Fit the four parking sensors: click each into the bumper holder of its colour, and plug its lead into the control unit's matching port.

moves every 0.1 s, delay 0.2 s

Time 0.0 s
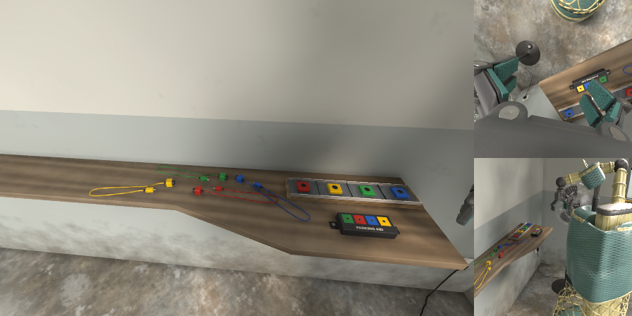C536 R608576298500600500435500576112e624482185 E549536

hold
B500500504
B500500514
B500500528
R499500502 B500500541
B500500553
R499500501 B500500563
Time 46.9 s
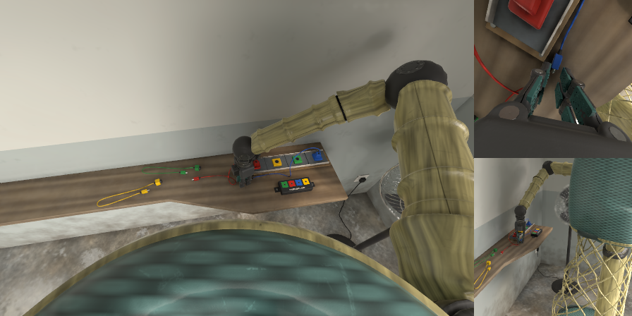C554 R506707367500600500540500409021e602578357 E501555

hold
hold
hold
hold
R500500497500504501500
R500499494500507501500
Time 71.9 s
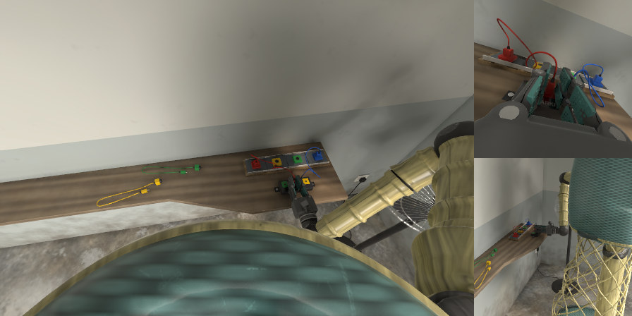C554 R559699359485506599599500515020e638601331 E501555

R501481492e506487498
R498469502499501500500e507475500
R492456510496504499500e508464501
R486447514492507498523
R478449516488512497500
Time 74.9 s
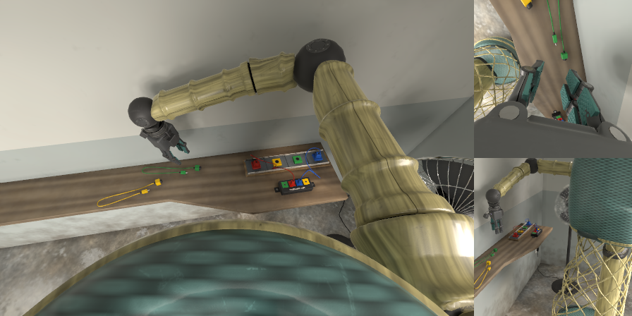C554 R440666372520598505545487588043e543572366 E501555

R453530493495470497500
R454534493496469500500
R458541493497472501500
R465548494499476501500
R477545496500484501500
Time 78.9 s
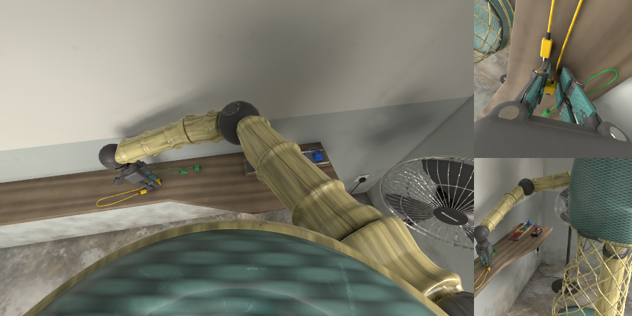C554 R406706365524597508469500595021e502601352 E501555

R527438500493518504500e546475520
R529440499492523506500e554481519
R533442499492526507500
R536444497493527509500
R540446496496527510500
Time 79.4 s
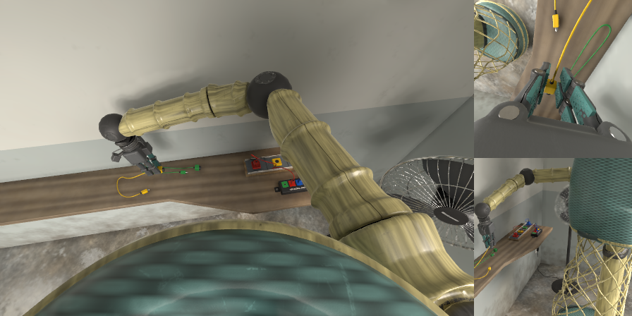C554 R417675366518598495493506600021e523586362 E501554

R544450496499527511500
R548454497504527511500e579481500
R551459498508527510500e578479496
R553465498511527508500e572473491
R554471498513527506500e566473487
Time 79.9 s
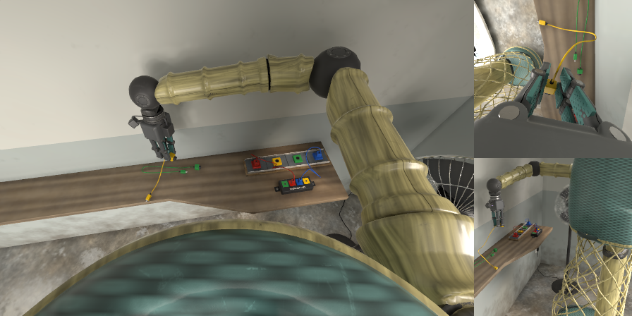C554 R439649364494599490539512591021e561576366 E501555

R554475500516527504500e557473485
R554481501517527502500e547478485
R553486502517527500500e537478486
R551492503517527499500e529484488
R550496505518527499500e522491490
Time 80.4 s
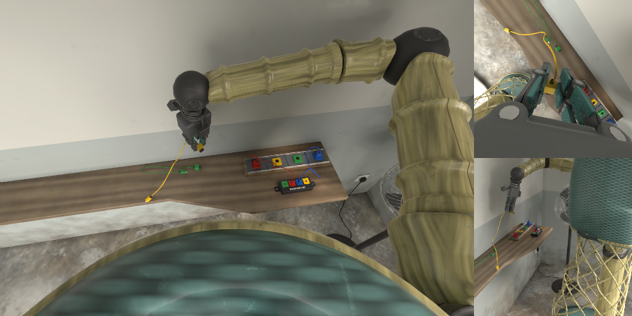C554 R468633363485596522578498562021e595562359 E501555

R550499507518528498500
R551504508518528498500
R551508508519527498500
R552514510520525498500
R553520513522522498500e505499498
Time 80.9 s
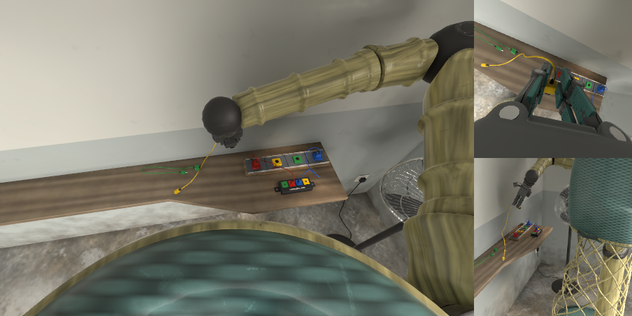C554 R495632366506584554598485514021e608557353 E501555

R554527516525515499500e509501496
R552533519526508500500
R547540519525501501500
R542545520524497502500
R535552521520495502500
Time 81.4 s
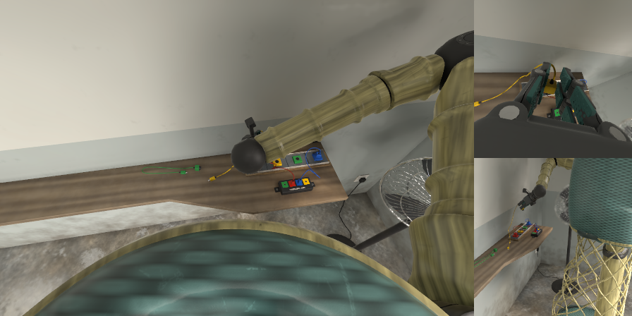C554 R521642372526560576596487477021e616561350 E501555

R528556521516494501500
R521560520511494501500e503534498
R515560517506495501500e497536499
R508550514502497500500e499535497
R503537509e498527498
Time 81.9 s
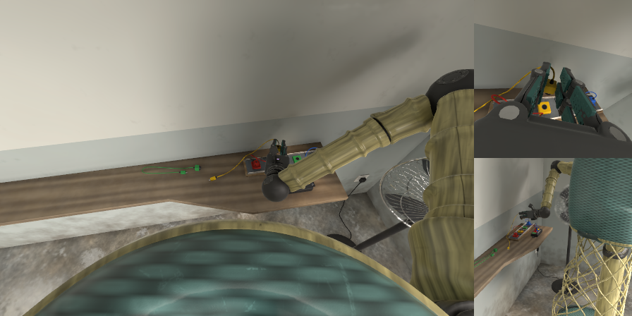C554 R541671383518528594598500481021e622579347 E501554

R501521504500499499500e498516499
Re499505500
hold
hold
hold
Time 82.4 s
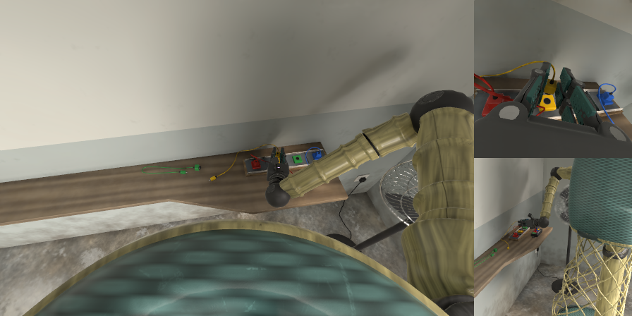C554 R544688387516525595599500484021e622590346 E501555

hold
R499500500
hold
R499500500
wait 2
R502513499
R505524498
R504521499
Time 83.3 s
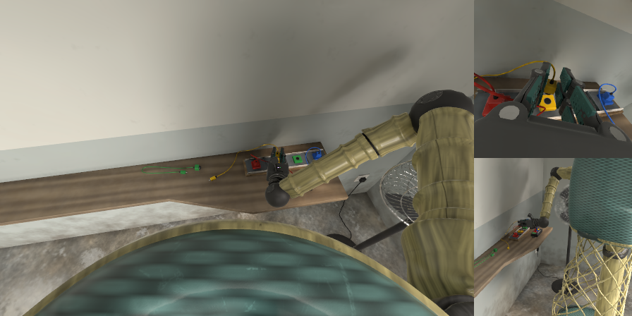C554 R543688387516525595599500484021e621590346 E501555

R502511502
R501505503
R501504502
R500503501
R500504500
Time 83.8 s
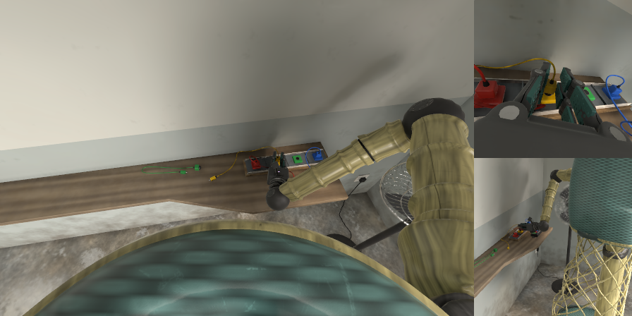C554 R545696388516525595599500484021e620596346 E501555

R500505500
R499507500499500501500
R499509500
R499510500
R499508500
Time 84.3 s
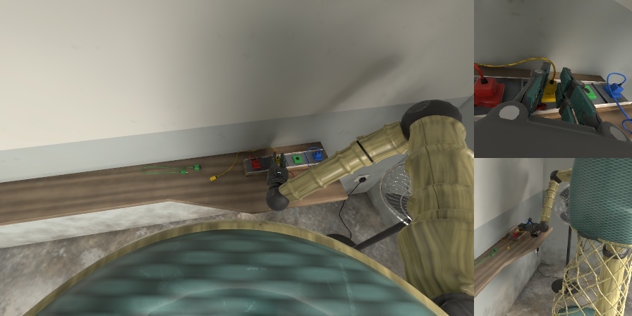C554 R545698388516525595599500483021e620597346 E501555

hold
hold
R499505501
R498503501
R498501501
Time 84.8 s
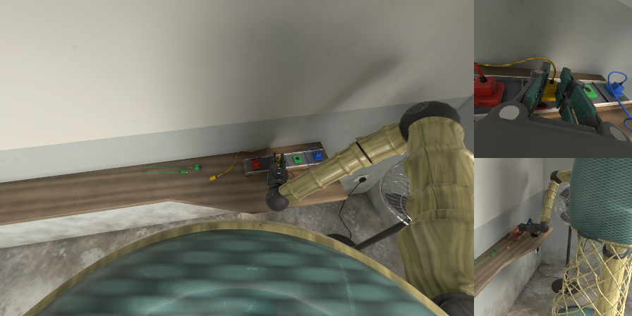C554 R545698388516525596599500483021e620598346 E501555

R499498500500500500500
hold
hold
R499499500
R499500500500499500514
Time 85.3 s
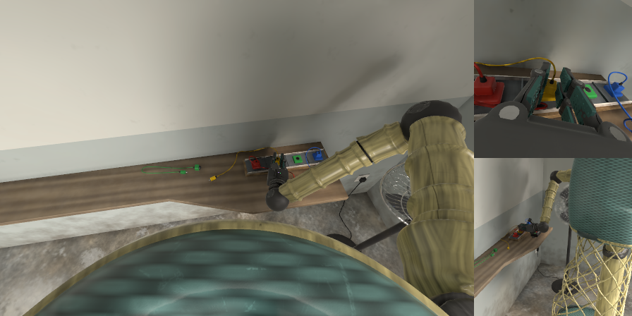C554 R545698388516526595599500483021e620597345 E501555

hold
hold
R500501500
hold
hold
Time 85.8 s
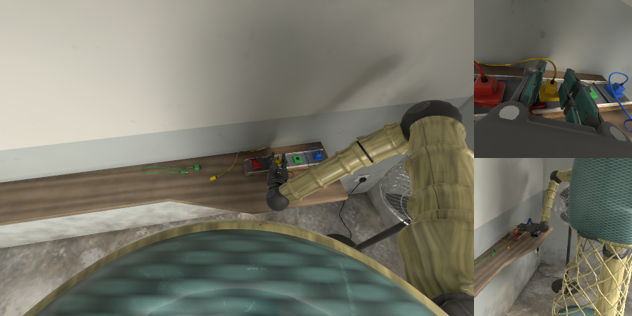C554 R545698388516526595599500484035e620597346 E501555

hold
R498497493
R497491487
R499480487e505487500
R500467490499500500500e509476499
R499452490493500500500e518459495
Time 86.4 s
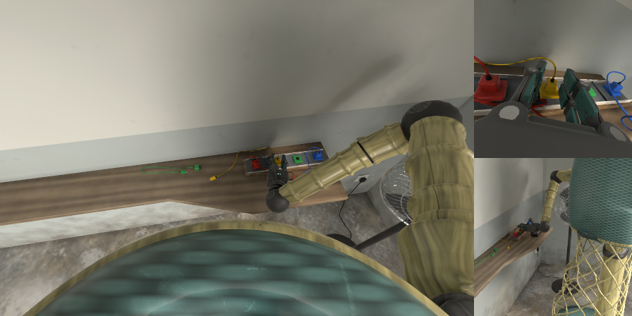C554 R545697385515526595599500484035e620597345 E501555

R496441487487500500508e524448490
R490437484480500500500
R481441482475500499500
R468451483473500498500e493443502
R456463485473499497500e474451513
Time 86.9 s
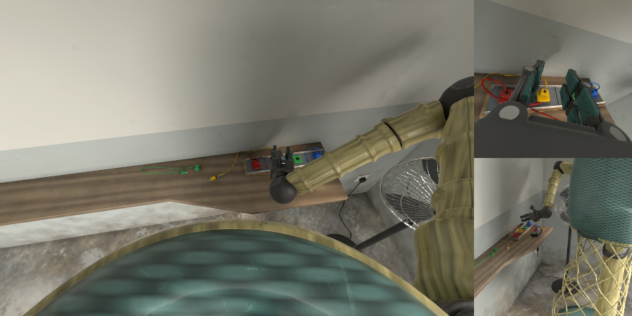C554 R543672379515543589599497485043e630575342 E501555

R445480489474495496500
R440494494474489495500
R443505499476482494500
R449510502478477494500
R454513503480474493500
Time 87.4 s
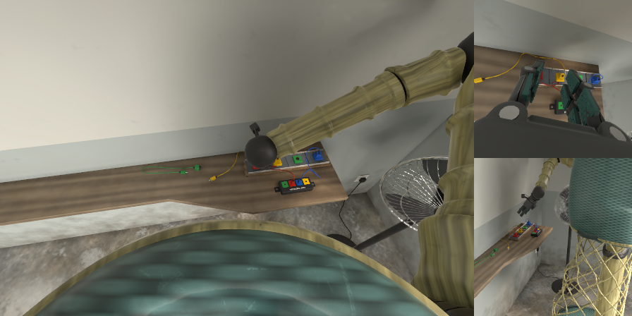C554 R520656372513578561599486496043e617552348 E501555

R455514504481473492500
R455517505482474491500e457499516
R455518507483474490500e451506517
R458520508483474488500e447507516
R459520508483474487500e442511515
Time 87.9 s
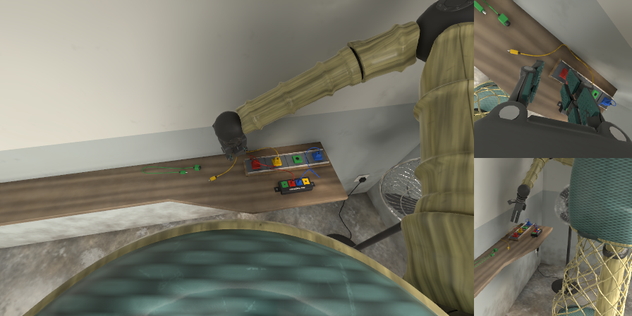C554 R495663374505594533586479546043e595547357 E501555

R458521508484475486500e437519514
R457522509486475485500
R455527511489474487500
R451531513491472489500
R450536515493472493500
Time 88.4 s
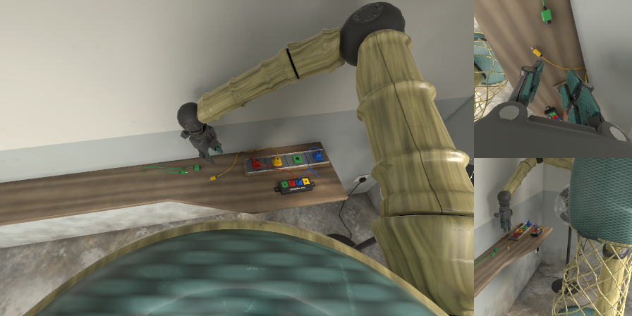C554 R472674378520598509549483585043e563554365 E501555

R452540515496473498500
R465539512499482500500
R480532508500491501500
R492519504501497501500
hold
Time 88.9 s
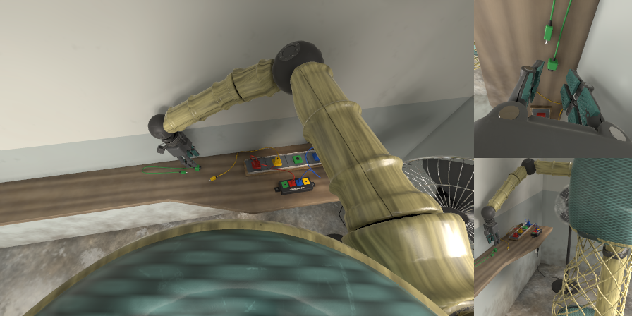C554 R448694385527596508505491599043e533573365 E501555

hold
hold
hold
hold
hold
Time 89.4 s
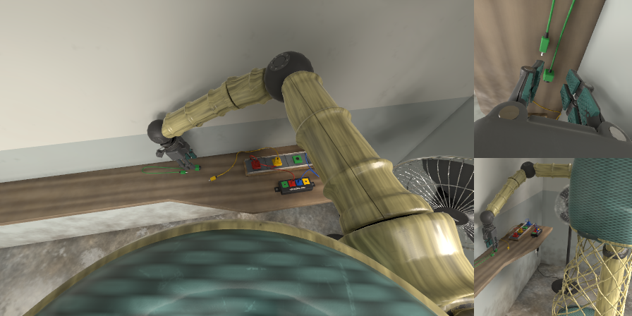C554 R446698386526596509502490599043e530577364 E501555

R501500500
hold
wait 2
R501509498500498500494
R502517496500496500500
R502519496
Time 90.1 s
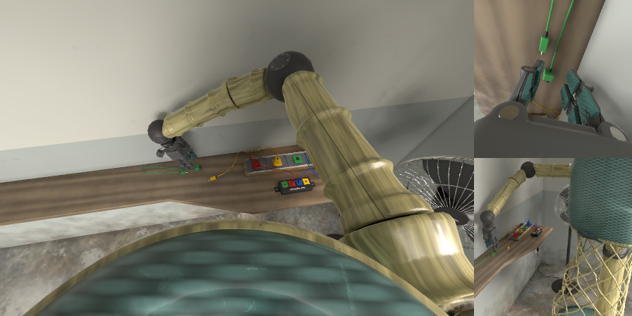C554 R446699386526596509502490599043e530577364 E501555

R501514499
R500509500
R499506500500499500500
hold
hold
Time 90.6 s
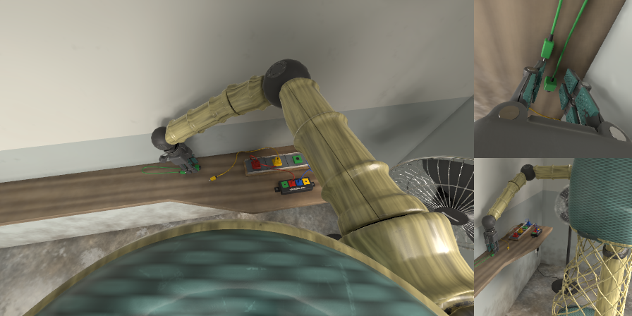C554 R447706385526596510499490599037e529581364 E501555

R500502499500500500463
hold
hold
hold
hold
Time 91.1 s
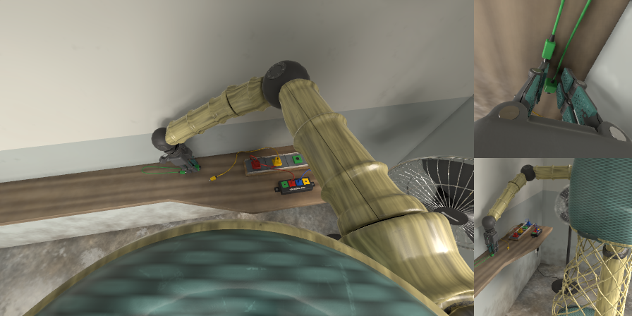C554 R447707385526596510498490600021e529582364 E501555

hold
R502485495
R504468489499500500500
R506450483497501500500
R508441477495502501500
R510436475491502503500
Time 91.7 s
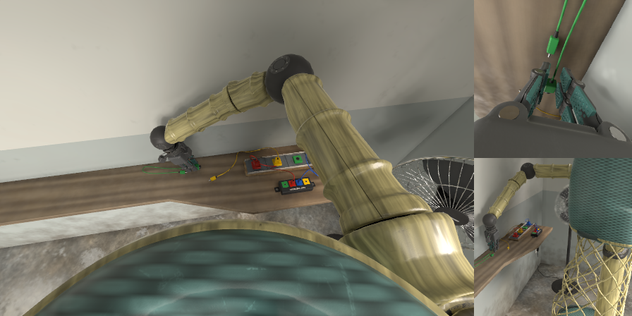C554 R447703383526596510498490599021e531577364 E501555

R512437476487503505500
R514437476484503509500
R515438476484503513500e564487499
R518438475484503516500e573493496
R522439476485503518500e576497492
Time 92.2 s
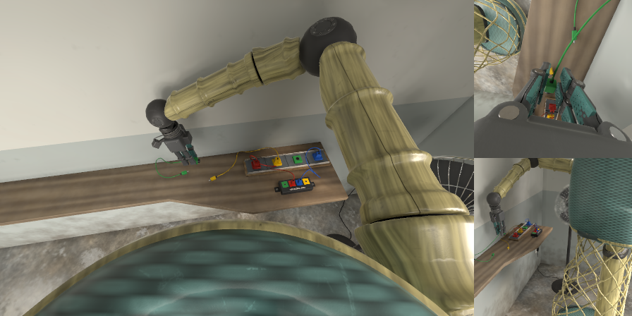C554 R453668371517598493502507600021e551559366 E501555

R526441478489505519500e578498487
R531444478492508519500e582494480
R538447480495511519500e580470470
R543452483497513519500e578449459
R546462488501513517500e573444451
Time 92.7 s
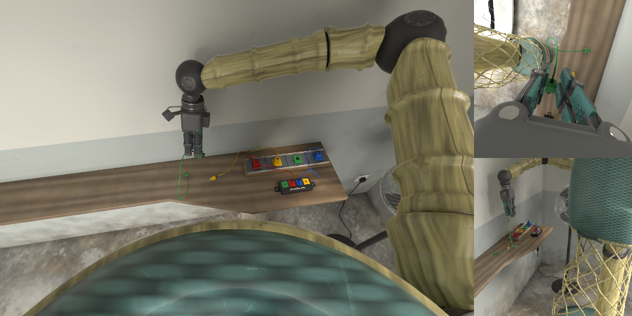C554 R465637358484595473504528596021e591555360 E501555

R548473493503513515500e567454447
R549483498505513514500e568477446
R551492502507513512500
R553500505508514511500
R555507509510515511500
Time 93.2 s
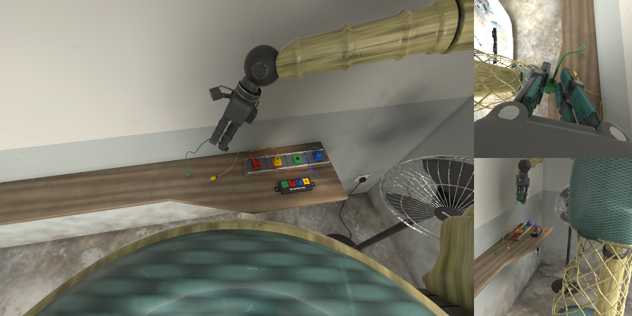C554 R490619353450586485518527594021e629532334 E501555

R555513511511516511500
R553518514512517510500
R550523517512518508500
R545525517511517507500e536536452
R539524517510516506500
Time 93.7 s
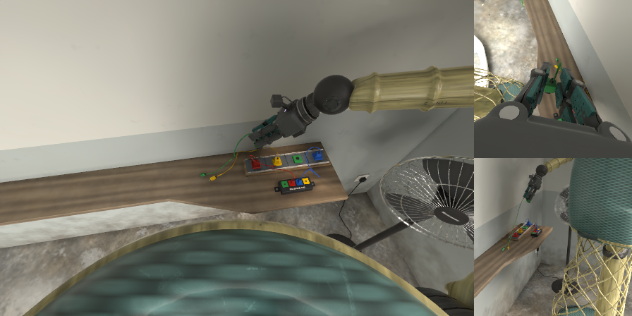C554 R519623358434573517541516590021e661543303 E501555

R537524517510515506500
R533523516510513505500
R529523515509512505500e513532473
R526522515508512505500e508526480
R523522515507511504500
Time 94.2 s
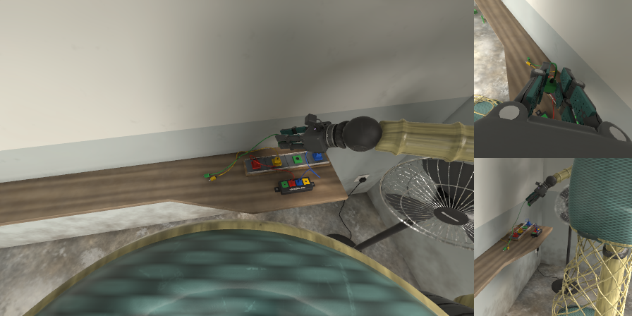C554 R541637366435559548563506578021e676564280 E501555

R522522514507511504500e504528485
R522523514507510504500e503526487
R521523515507510504500e501524492
R521525516507510504500e500522495
R519527515508510504500e498520501
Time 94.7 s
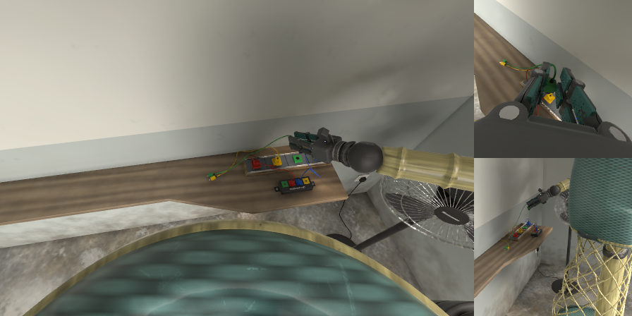C554 R554648373442547567576503565021e679577271 E501555

R519530516508511503500e496515510
R520535518508512503500e494519514
R519544521507511503500e491527518
R517552522507509503500e488532522
R512550520505506502500
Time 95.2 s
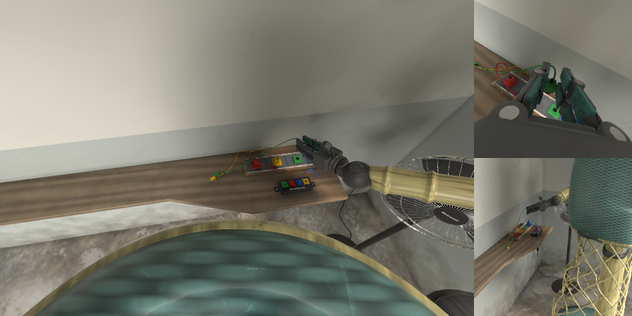C554 R564663381452535581586500551021e677588273 E501555

R505540515
R501525509500502500500
R500510503
hold
hold
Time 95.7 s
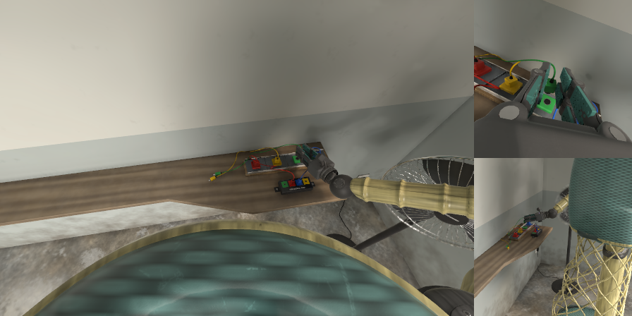C554 R571687390461526588591500541021e672601282 E501555

R499500500
hold
hold
R498499500
hold
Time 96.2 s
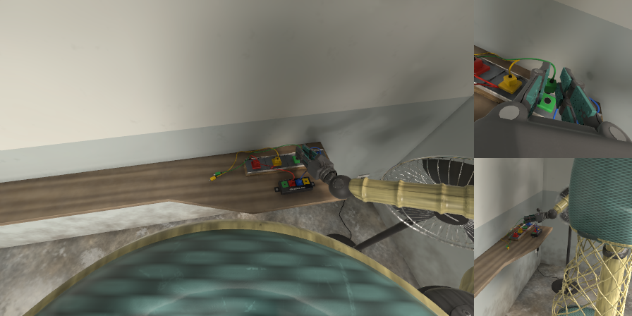C554 R571688390461527588592500540021e672601283 E501555

hold
R500502500
R503513500501500500500
R506523500
R505520501
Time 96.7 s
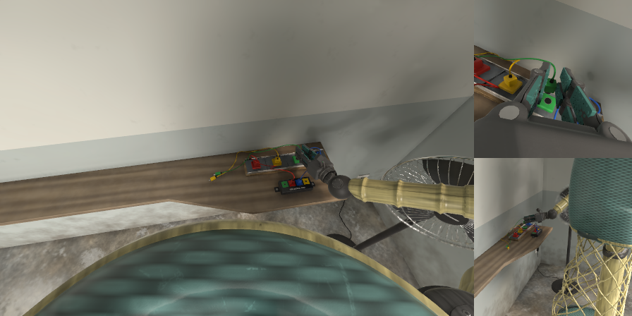C554 R571689391461526588592500540021e671601284 E501555

R501511502
R499505503
R499504502
R499503501
R500504500
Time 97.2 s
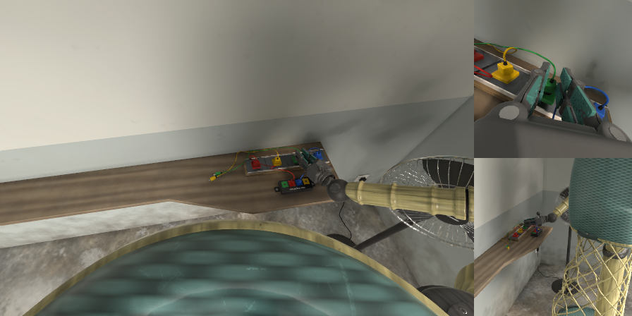C554 R572696391461526589592500540021e670605286 E501555

R500506500
R500509500499500499500
R500511500498500499500
R499513501497500499500
hold
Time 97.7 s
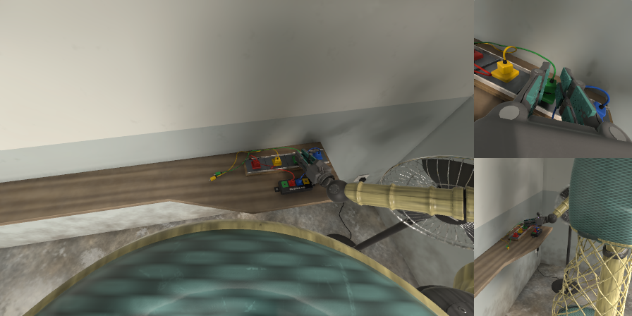C554 R573698392461525589592499540021e669606287 E501555

hold
R499505501499500500500
R499503501
R499501501
R499498501500500500500
hold
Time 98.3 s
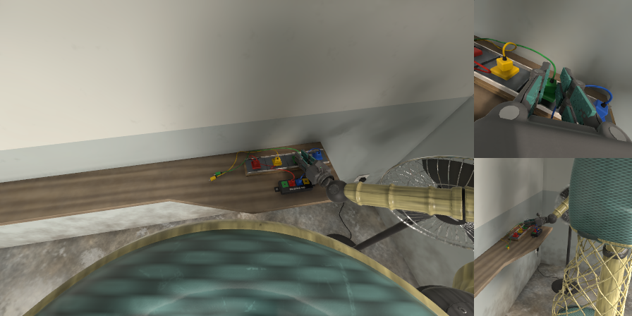C554 R573699392461526588592499540021e669606287 E501555

hold
R499499501
R499500501501500501514
R499501501
hold
hold
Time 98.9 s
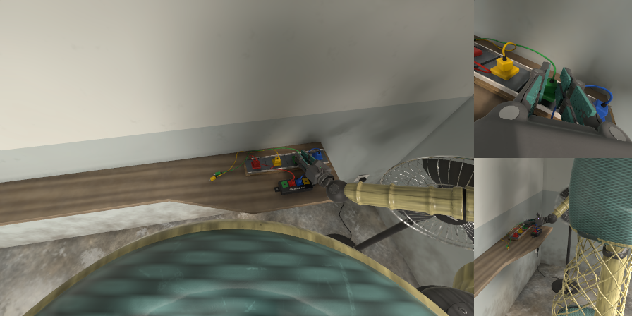C554 R573699391461526588592500540022e669606286 E501555

hold
hold
hold
R502496493
R505491487
R506481486
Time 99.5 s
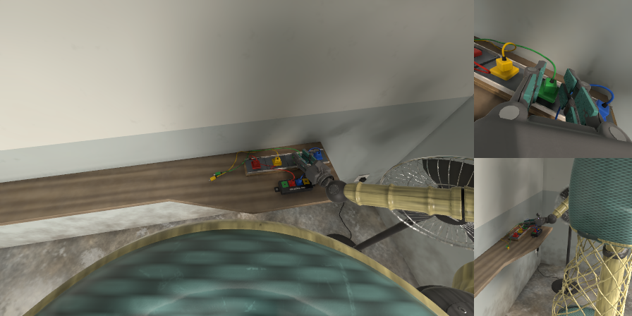C554 R573699392461526589592500540035e669606287 E501555

R504471487499500500500
R503458487497500499500
R501450485494501498500e516470471
R499451486492503497500
R496457489490506498500
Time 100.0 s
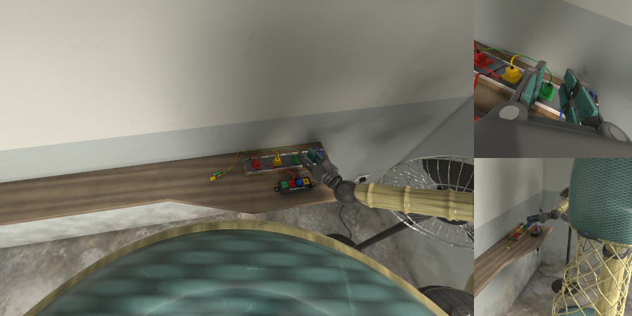C554 R575687385462528588592500540035e674598277 E501555

R492462492488508498500
R488466494487509498500
R482466495487511499500
R476464495485513500500
R466467498483516501500e482486551
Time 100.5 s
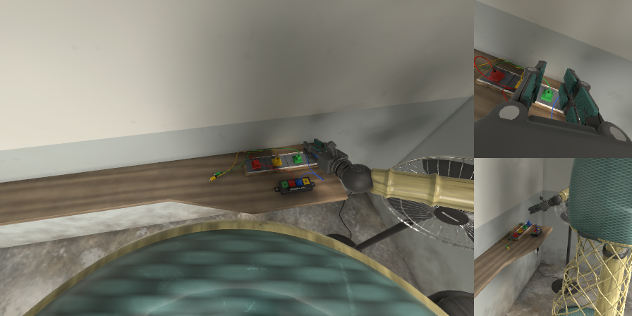C554 R573665379471544585595503530035e678584271 E501555

R456472501482518501500e473489569
R451482502483518502500e463499576
R450491504484518503500e456508575
R451499505484519504500e449509573
R449505506484520505500e445508570
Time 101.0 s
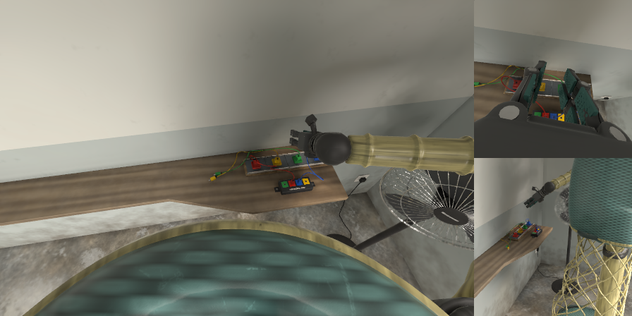C554 R554648378494569572599511498035e667578299 E501555

R448512506485521505500e442509564
R447517505485522506500e442516555
R446521504484524507500e441522548
R448528502483524508500e444529538
R451531503484524509500
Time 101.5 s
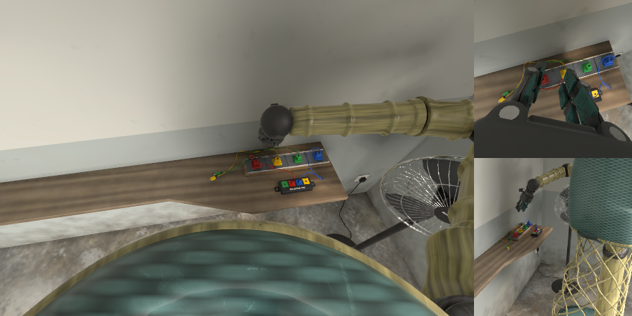C554 R527652381509587548590514458035e639584334 E501555

R453534502485524510500
R454537500486525511500
R456540499486524512500
R458543499487524512500e472546500
R462548499490520511500
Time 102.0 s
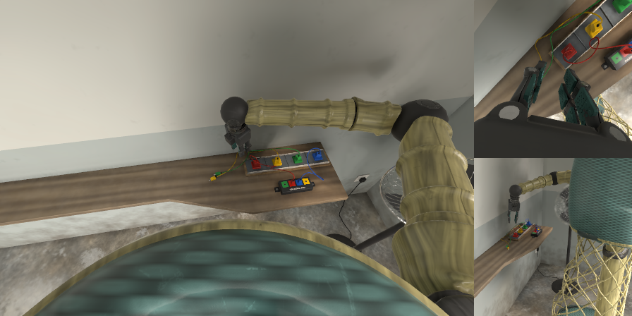C554 R503667382509598518563509423035e613601349 E501555

R466552498494516508500
R477546498497510505500e482540491
R487537499e489533490
R495521500
R500507500
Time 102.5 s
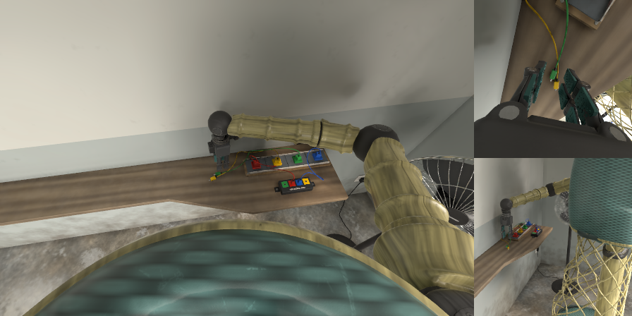C554 R482692381495600498529499404035e598623347 E501555

hold
hold
hold
hold
hold
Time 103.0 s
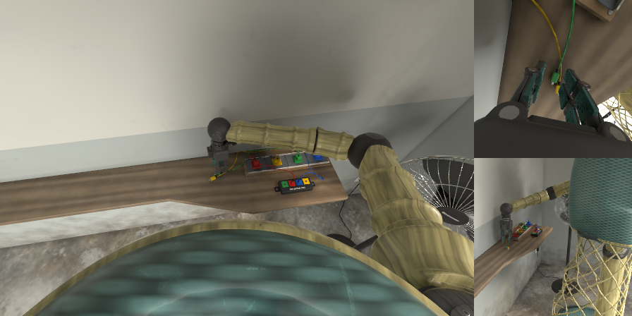C554 R480700381493600498528500404035e597628346 E501555

R501500500
hold
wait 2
R502506498500500498488
R503513496501499497500
R502514497
